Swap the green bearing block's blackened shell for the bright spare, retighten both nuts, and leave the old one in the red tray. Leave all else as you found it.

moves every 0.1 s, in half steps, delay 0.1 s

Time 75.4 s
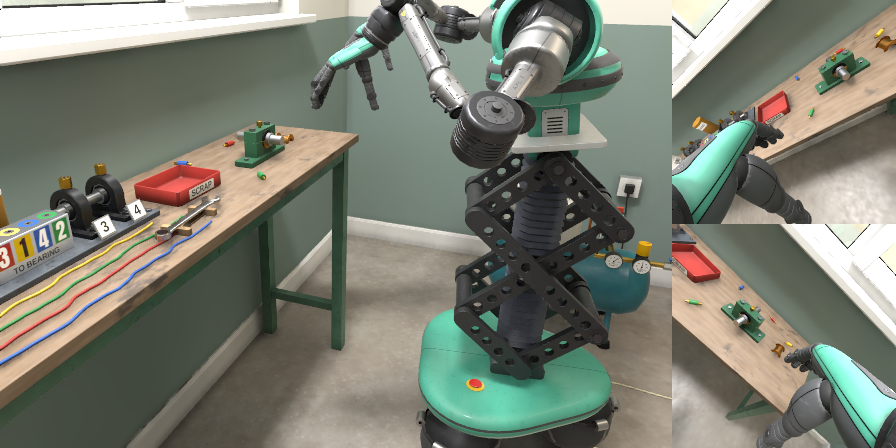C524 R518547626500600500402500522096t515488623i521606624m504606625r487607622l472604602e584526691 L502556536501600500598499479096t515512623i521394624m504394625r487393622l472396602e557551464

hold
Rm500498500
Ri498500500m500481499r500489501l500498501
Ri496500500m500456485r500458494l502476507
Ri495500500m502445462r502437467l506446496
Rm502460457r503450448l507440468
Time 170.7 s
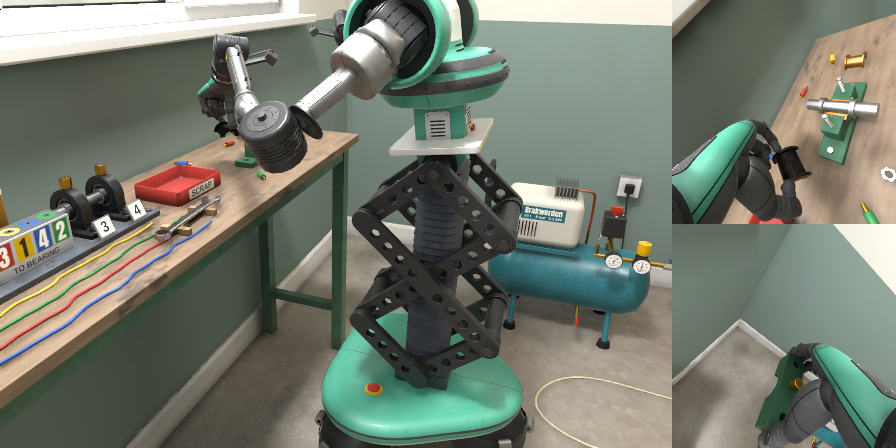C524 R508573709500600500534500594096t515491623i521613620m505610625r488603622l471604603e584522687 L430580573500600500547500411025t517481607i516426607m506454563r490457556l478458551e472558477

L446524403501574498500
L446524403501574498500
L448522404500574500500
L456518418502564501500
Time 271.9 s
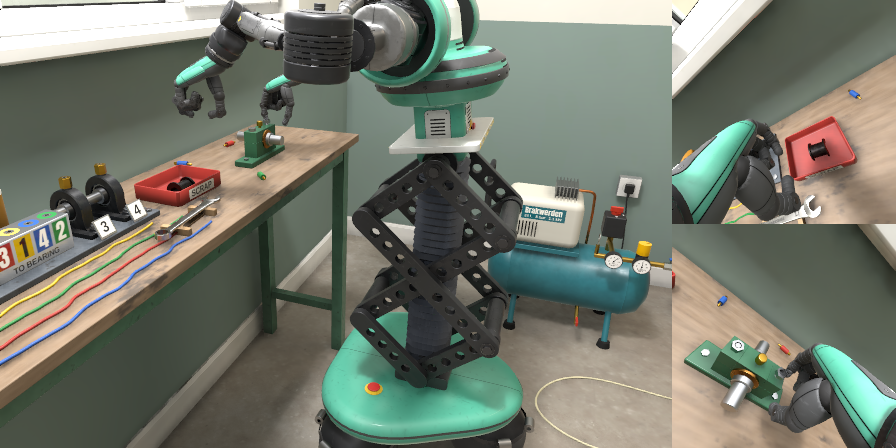C524 R458581615494600503408493537024t515524625i512583626m506544575r490540566l479539560e520503675 L428564530500600500598500481017t517476606i517430608m506457574r490460566l479461559e491519447

R473498462i505472496
R473500487i505468495
R485498515i501490498
R502500529i499508502
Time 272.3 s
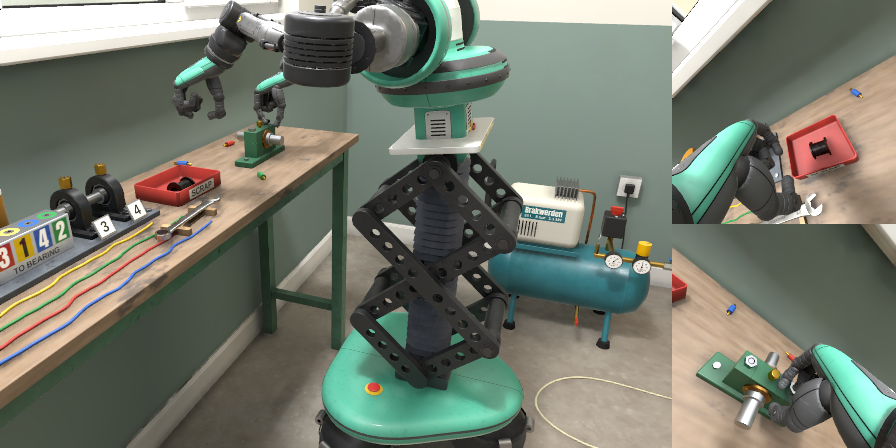C524 R452581609495600503407494535010t515524625i517555622m506544575r490540566l479539560e515504671 L428564528500600500598500481017t517476606i517430608m506457574r490460566l479461559e492519447

R508500527i498513504
R504500521i498513503
R505500524i497516503
R510500526i497518503
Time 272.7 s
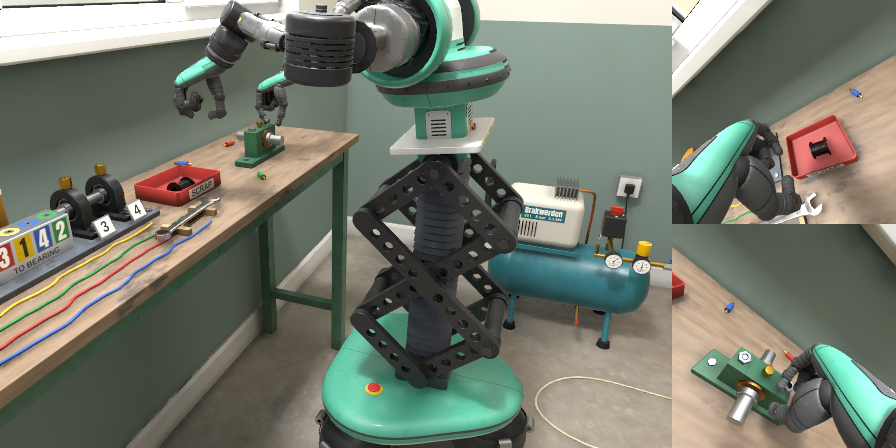C524 R454581612494600501406494534011t515524625i518558623m506544575r490540566l479539560e519504673 L428564528500600500598500481017t517476606i517430608m506457574r490460566l479461559e492519447

R513502526i495519503
R514502524i494519502
R513502521i493518502
R513502518i492516501
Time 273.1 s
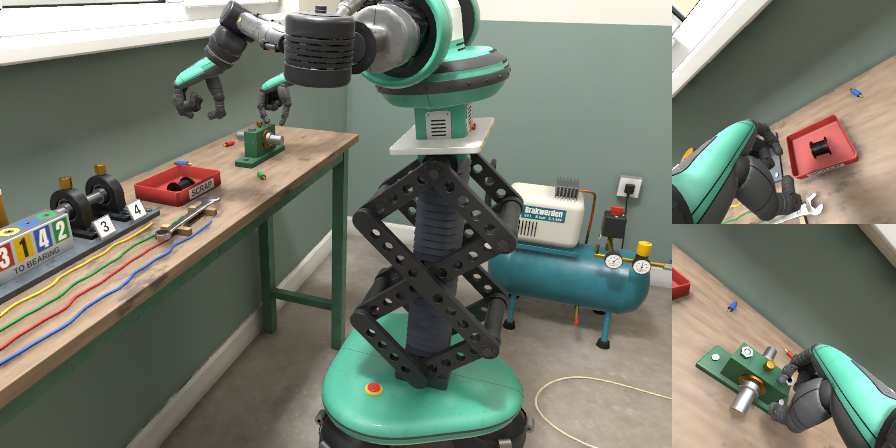C524 R456581611494600501405494532016t515524625i519567625m506544575r490540566l479539560e520504675 L428564528500600500598500481017t517476606i517430608m506457574r490460566l479461559e492519447

R514496524i491514500
R517490528i490511500
R513482530i490507499
R500478530i489506499
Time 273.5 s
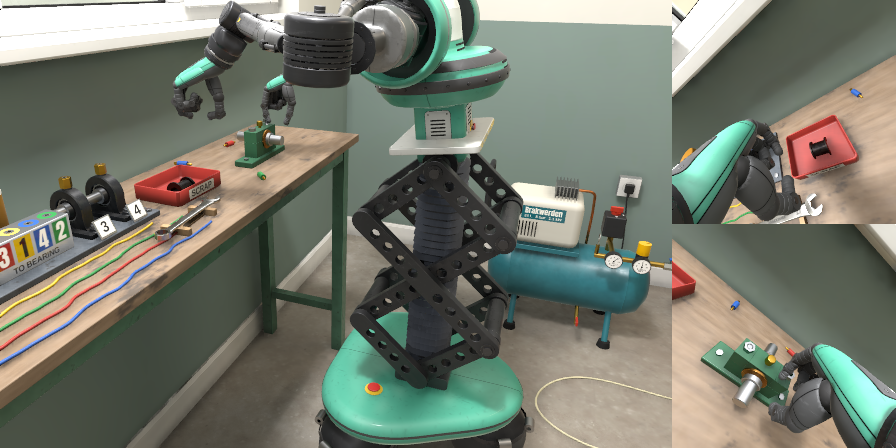C524 R460580612495600502406495532018t515524625i516571626m506544575r490540566l479539560e522503676 L428564528500600500598500481017t517476606i517430608m506457574r490460566l479461559e491519447

R461484513
R436494501i500494499
R450498495i502490499
Ri502491499
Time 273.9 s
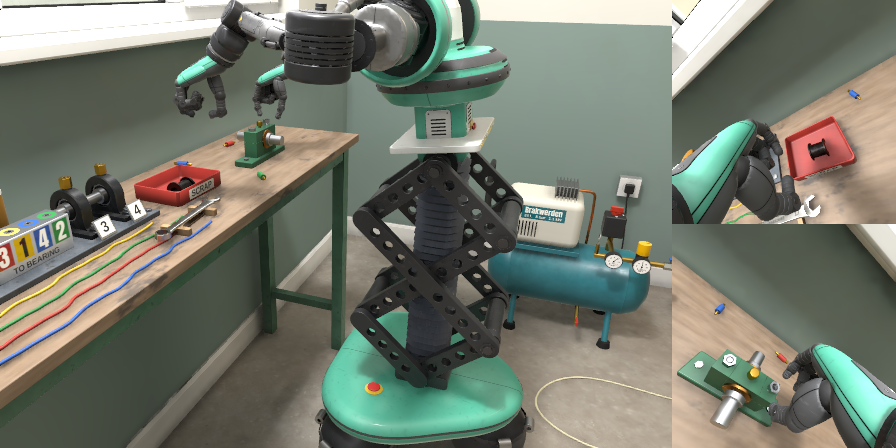C524 R451577616495600502407494535021t515524625i513577626m506543575r490540566l479539560e521502675 L428564529500600500598500481017t517476606i517430608m506457574r490460566l479461559e491519448

R499498502
Ri500497500
R503500499
R507500483i500499500
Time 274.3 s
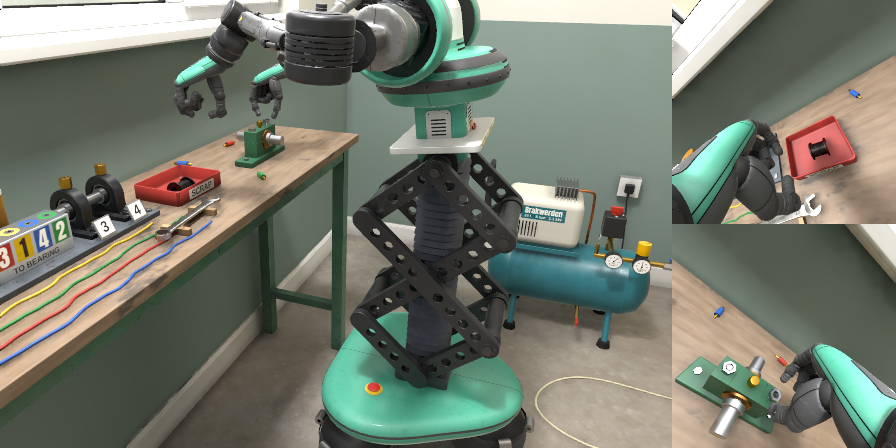C524 R451577615494600502407494535017t515524625i515570625m506543574r490540566l479539560e520502674 L428564529500600500598500481017t517476606i517430608m506457574r490460566l479461559e491519447

R512504470499502502500e483496486
R509514475e481500485
R507524492
R509520508
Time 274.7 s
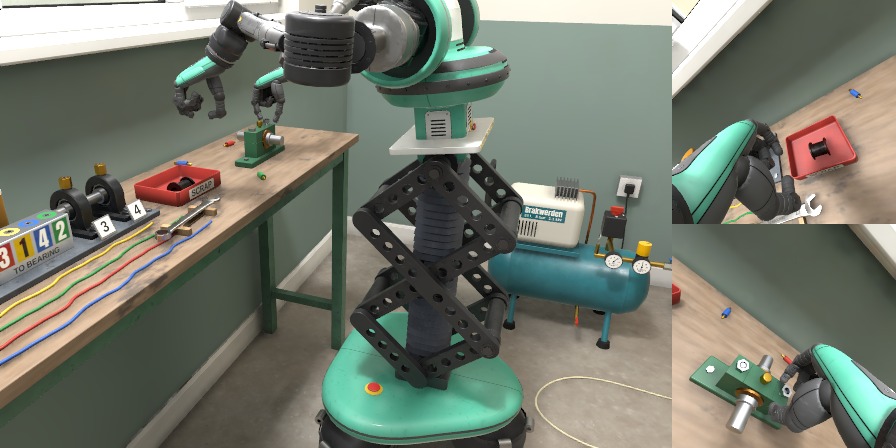C524 R452579611494600502407493536017t515524625i515570625m506543574r490540566l479539560e517502672 L428564529500600500598500481017t517476606i517430608m506457574r490460566l479461559e491519447

R516508513
R515500515
R509500517
R512500516i500494499
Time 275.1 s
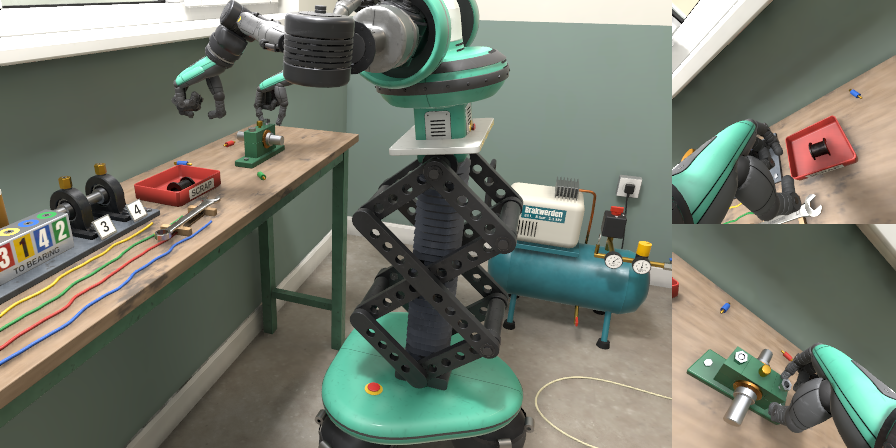C524 R454581613493600502407493536020t515524625i515575626m506544575r490540566l479539560e519503673 L428564529500600500598500481017t517476606i517430608m506457574r490460566l479461559e491519447

R516500512i500491499
R519500506i500489499
R520500497i500488499
R519500490i501486498
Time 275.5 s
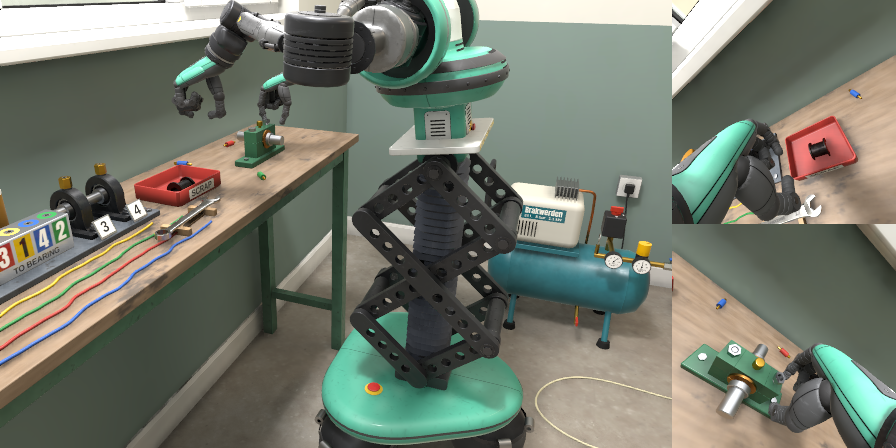C524 R456581616493600502407493536021t515524625i514576626m506544575r490540566l479539560e521503675 L428564529500600500598500481017t517476606i517430608m506457574r490460566l479461559e491519447

R516500484i502485498
R516500475i503484497
R515498469
R497498469i500501500
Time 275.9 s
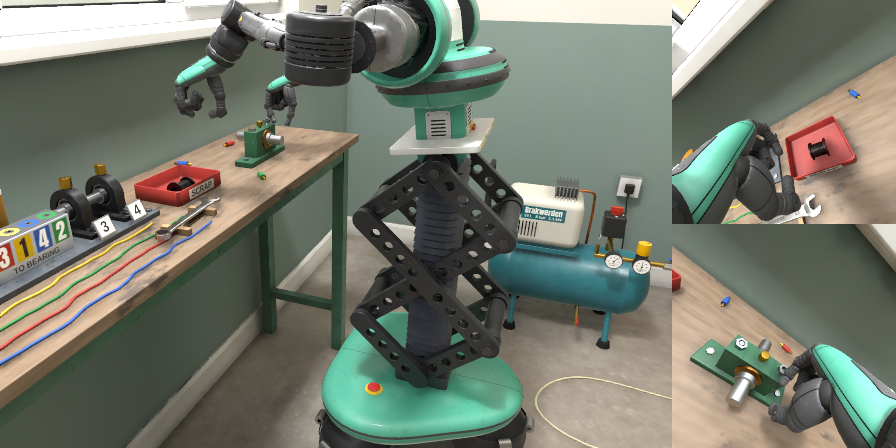C524 R460581613493600502407493536013t515524625i516562624m506543574r490540566l479539560e521504675 L428564529500600500598500481017t517476606i517430608m506457574r490460566l479461559e491519447

R479500472i499507502
R466500490i499507502
R463500509i499505501
R479498521
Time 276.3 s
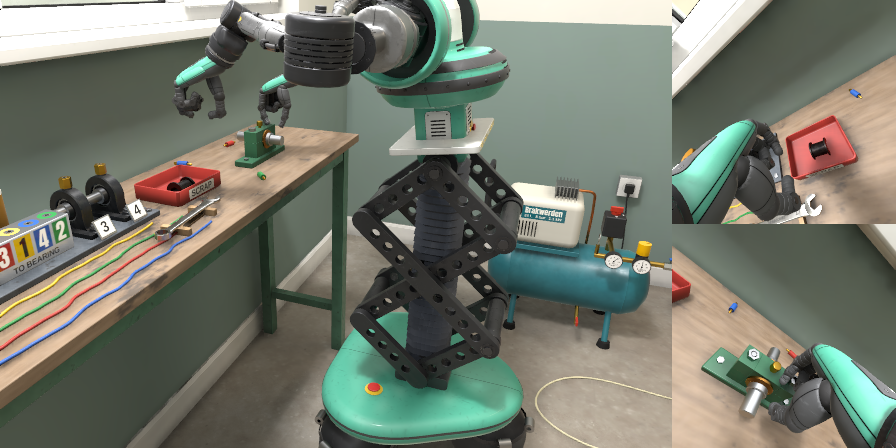C524 R455581609494600502407493536016t515524625i515567625m506544575r490540566l479539560e516504671 L428564529500600500598500481017t517476606i517430608m506457574r490460566l479461559e491519447

R501498526
R510498524
R509500521
R513502518i499496499
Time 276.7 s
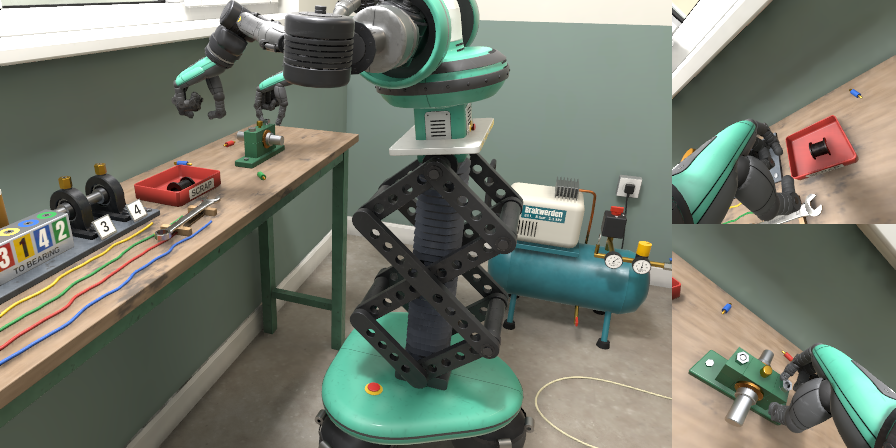C524 R454581613493600502407493536019t515524625i516574626m506544575r490540566l479539560e518504673 L428564529500600500598500481017t517476606i517430608m506457574r490460566l479461559e491519447

R517502514i499493499
R521502507i500491499
R522500498i500489498
R519500490i501488498
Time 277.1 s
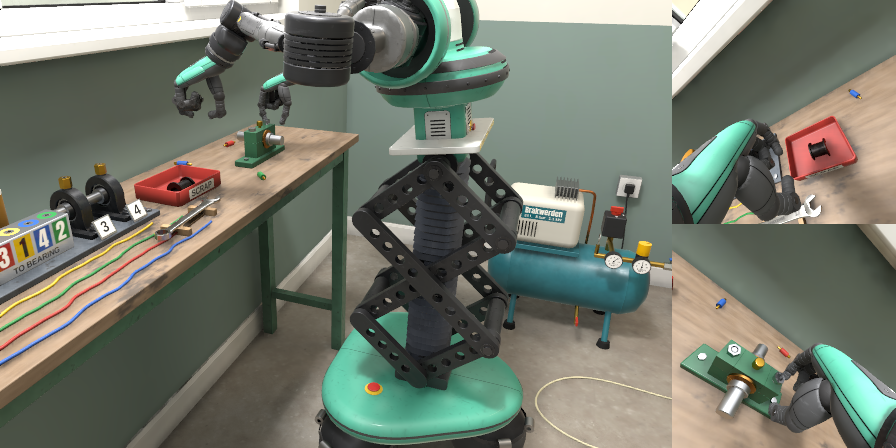C524 R457581616493600502407493536021t515524625i514576626m506544575r490540566l479539560e521504676 L428564529500600500598500481017t517476606i517430608m506457574r490460566l479461559e491519447

R516500484i502487498
R516500475i502488498
R516498468i502490498
R498498467i500498500e472492475
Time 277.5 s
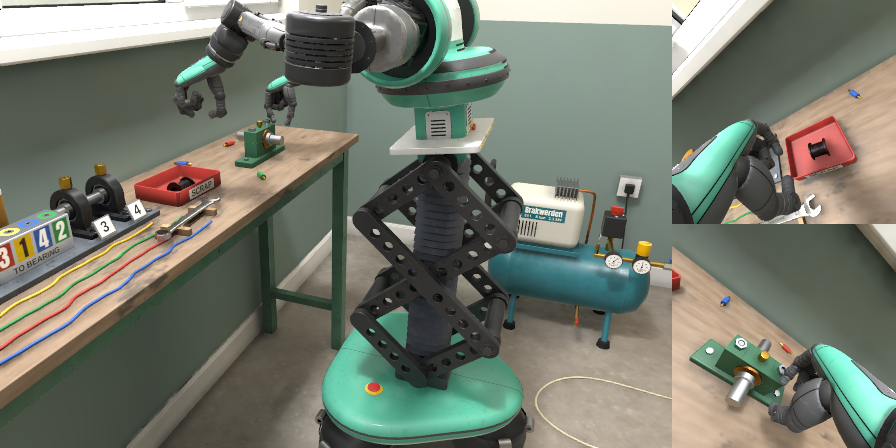C524 R460581613493600502407493536014t515524625i516564624m506543574r490540566l479539560e521504675 L428564529500600500598500481017t517476606i517430608m506457574r490460566l479461559e491519447

R479500472i499505501
R466500490i499507502
R465500510
R481498522
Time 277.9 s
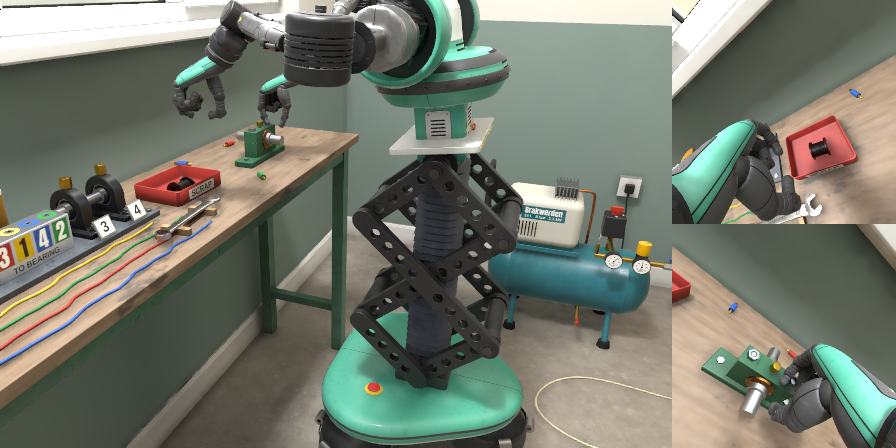C524 R455581609494600502407493536016t515524625i515568625m506544575r490540566l479539560e516503671 L428564529500600500598500481017t517476606i517430608m506457574r490460566l479461559e491519447

R500500525i500501500
R508500523
R509500521
R513500521
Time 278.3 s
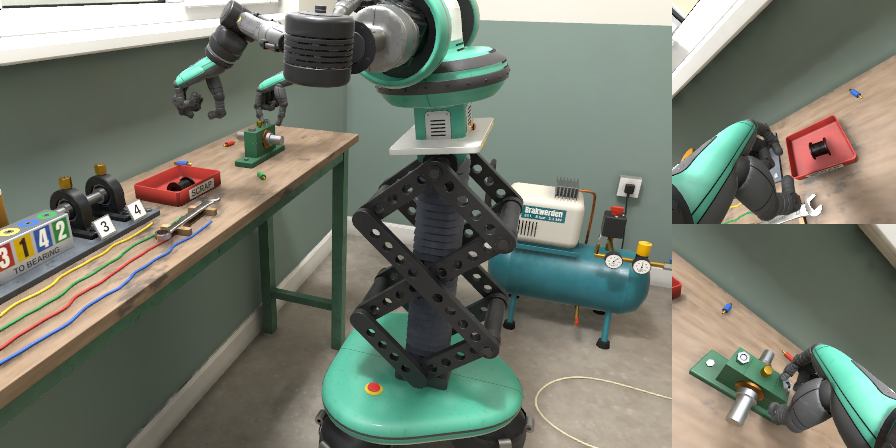C524 R454581613493600502407493535019t515524625i516573626m506544575r490540566l479539560e518504673 L428564528500600500598500481017t517476606i517430608m506457574r490460566l479461559e491519447

R518502517i499494499
R521502507i499491498
R520500497i500490498
R518498489i501489498
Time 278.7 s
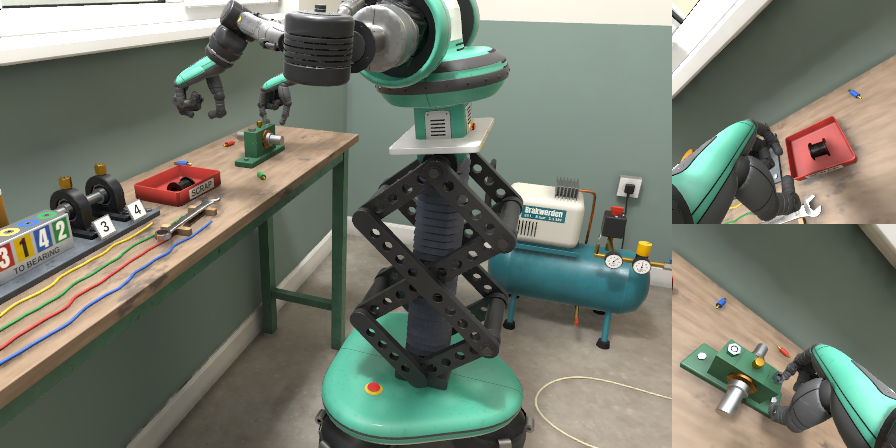C524 R457581616493600502407493536020t515524625i514575626m506544575r490540566l479539560e521504676 L428564529500600500598500481017t517476606i517430608m506457574r490460566l479461559e491519447

R517498482i501489498
R516498475500498500500i502488498
R516498468
R499500465
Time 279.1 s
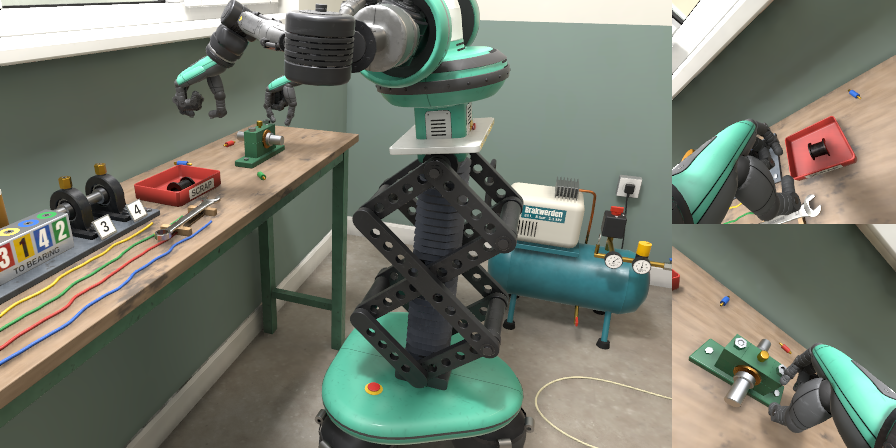C524 R460581613493600502407493536015t515524625i515565624m506543574r490540566l479539560e521504675 L428564529500600500598500481017t517476606i517430608m506457574r490460566l479461559e491519447

R480500470i500503501
R465500489i499506502
R463500509
R480498523
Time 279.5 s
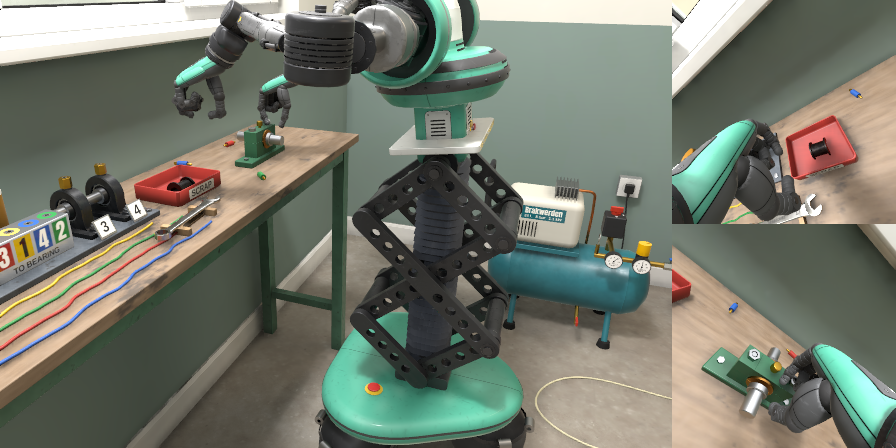C524 R455581609494600502407493536016t515524625i515567625m506544575r490540566l479539560e516504671 L428564529500600500598500481017t517476606i517430608m506457574r490460566l479461559e491519447

R501498526i500501500
R510498524
R509500521
R512502520
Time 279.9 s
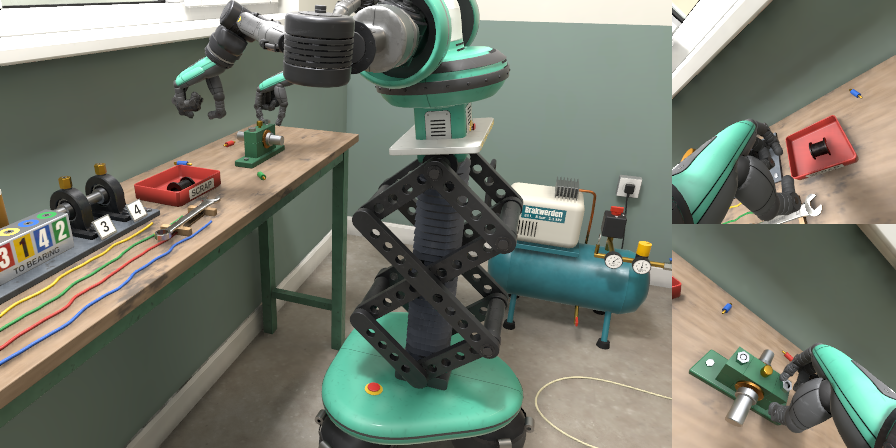C524 R454581613493600502407493535019t515524625i516573626m506544575r490540566l479539560e518504673 L428564528500600500598500481017t517476606i517430608m506457574r490460566l479461559e491519447

R517502514i499494499
R521500507i499492498
R522500498i500490498
R519500490i501489498
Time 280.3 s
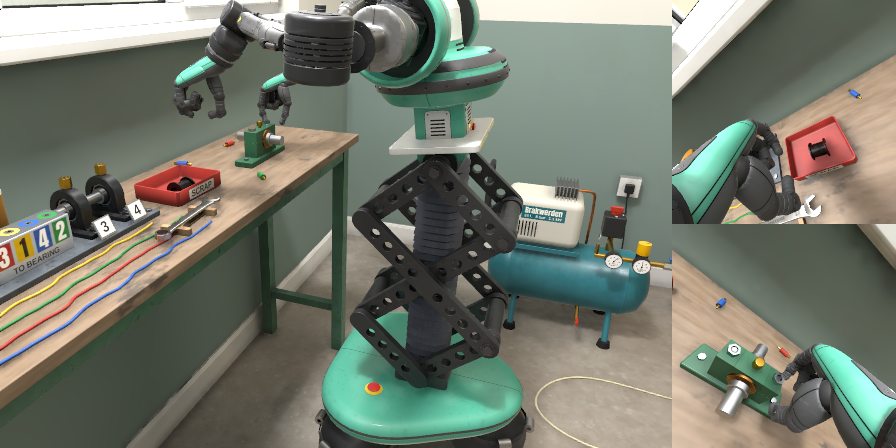C524 R456581616493600502407493536020t515524625i514575626m506544575r490540566l479539560e521504676 L428564529500600500598500481017t517476606i517430608m506457574r490460566l479461559e491519447

R516498484i501488498
R517492486i502488498
R518486492i501490499
R512482500i500500501
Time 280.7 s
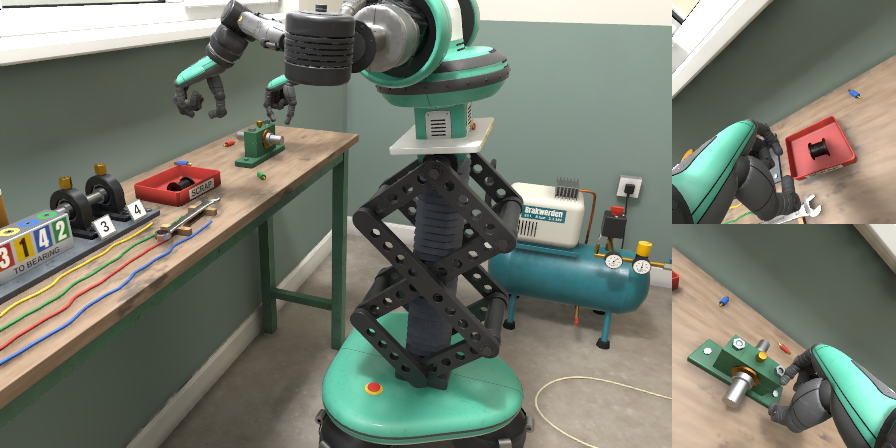C524 R460580614493600502407493536015t515524625i515564624m506543574r490540566l479539560e522504676 L428564529500600500598500481017t517476606i517430608m506457574r490460566l479461559e491519447

R499482502i500505501
R462486506e490486490
R432494508
R447498505i500502501
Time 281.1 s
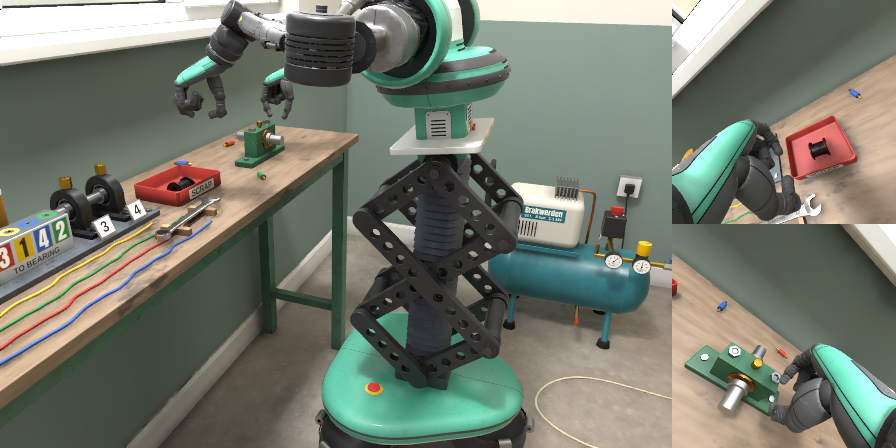C524 R454577615494600502407493536016t515524625i516568625m506544575r490540566l479539560e521502675 L428564529500600500598500481017t517476606i517430608m506457574r490460566l479461559e491519447

R479498500
hold
hold
hold
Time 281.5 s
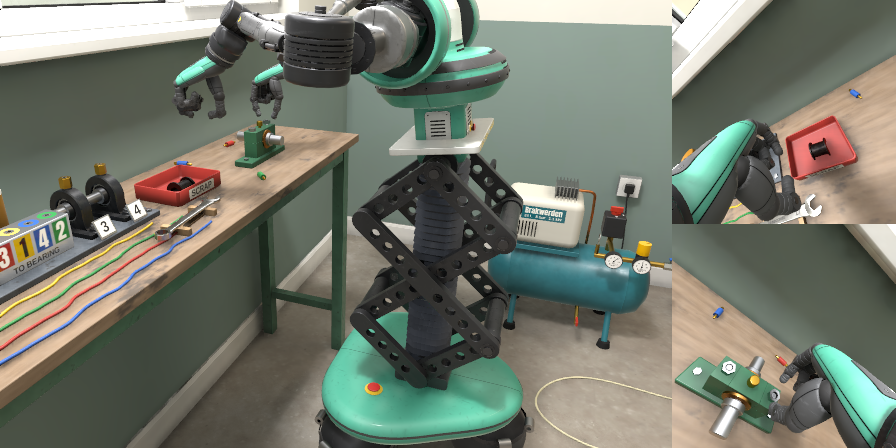C524 R451577615494600502407493536017t515524625i516569626m506544575r490540566l479539560e520502674 L428564529500600500598500481017t517476606i517430608m506457574r490460566l479461559e491519447

hold
R502502485
R505504471
R505516475
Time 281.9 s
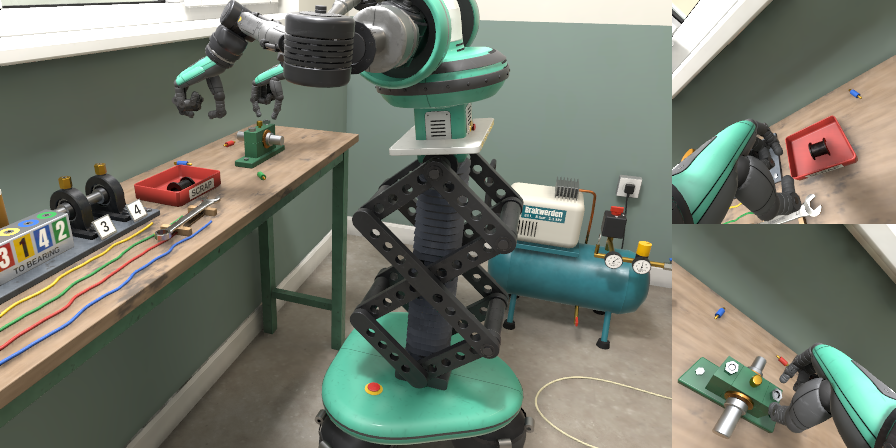C524 R451577613494600502407493536017t515524625i516569626m506544575r490540566l479539560e519502673 L428564529500600500598500481017t517476606i517430608m506457574r490460566l479461559e491519447

R503526490
R509522505
R515508515
R514500517
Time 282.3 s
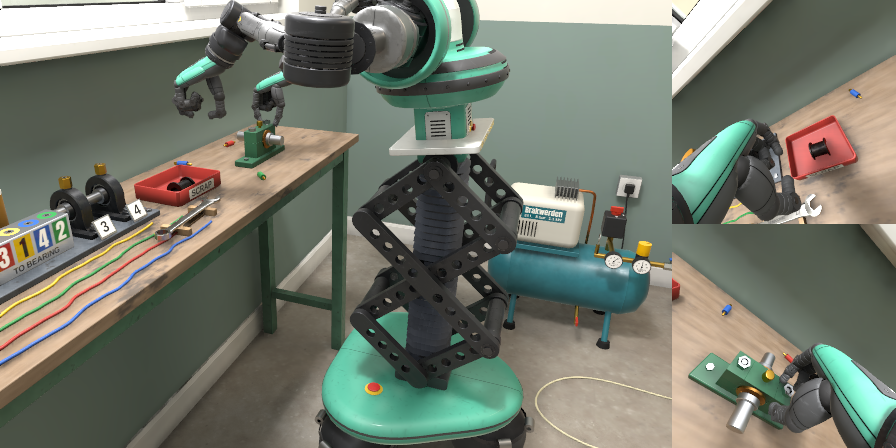C524 R453581612494600502407493536017t515524625i516569626m506544575r490540566l479539560e517504672 L428564529500600500598500481017t517476606i517430608m506457574r490460566l479461559e491519447

R509500517501500498500i499499499
R510500515
R514500512i499495499
R517500507i499493499
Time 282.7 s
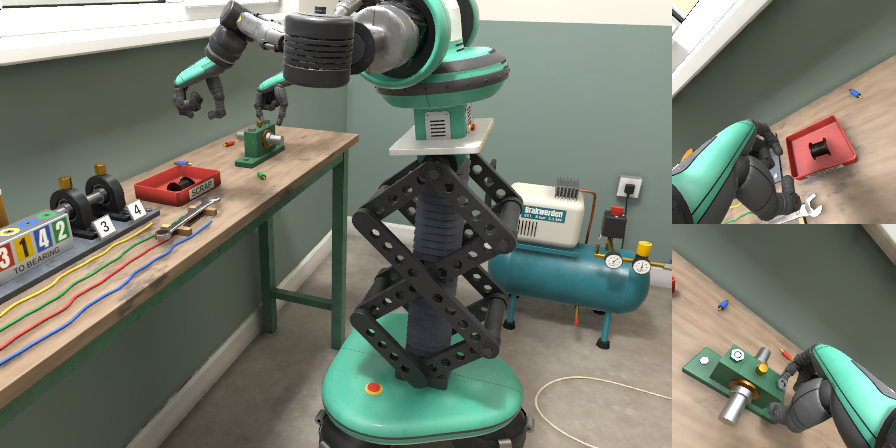C524 R454581615494600502407494536020t515524625i515574626m506544575r490540566l479539560e520504674 L428564529500600500598500481017t517476606i517430608m506457574r490460566l479461559e491519447

R521500500i500492499
R518498492i501490498
R515498485i502489498
R518498476i502488498
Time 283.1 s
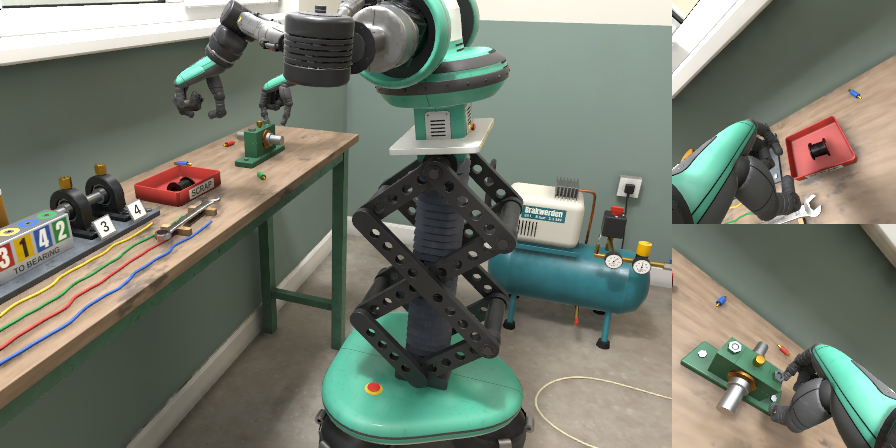C524 R457581616494600503407493537020t515524625i513576626m506544575r490540566l479539560e521504675 L428564529500600500598500481017t517476606i517430608m506457574r490460566l479461559e491519447

R519498467i502486498
R503498458i503484498
R481498453i503486498
R463500479i500499500
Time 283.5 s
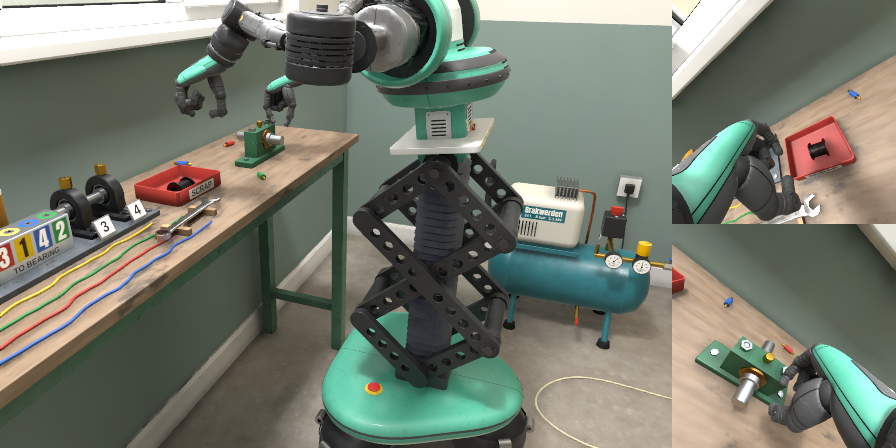C524 R459581610494600502407494537014t515524625i516563624m506543574r490540566l479539560e518504673 L428564529499600500598500481017t517476606i517430608m506457574r490460566l479461559e491519447

R459500507i499506501
R479498525i499508502
R502498529
R510498524
